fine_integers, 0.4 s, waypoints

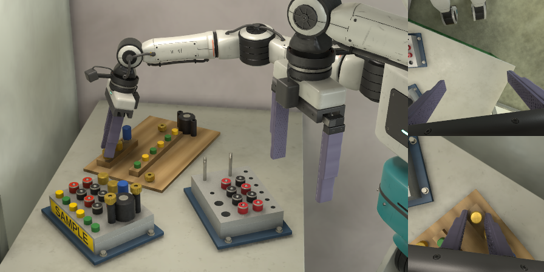R 556 -636 53, 26 -4 -97, -13 -99 0, 35. L 437 57 344, 0 0 -100, 0 100 0, 128. Base. Camera 946 826 894, -36 -80 -47, -91 40 1
55639,-63551,5280,30880,-2079,4082,3533,43692,5711,34434,1,31395,-4,12800,0,0,0

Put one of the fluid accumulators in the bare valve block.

55648,-63548,4683,30878,-2077,4088,1433,43690,5705,34438,0,31395,-3,12800,1,3,3
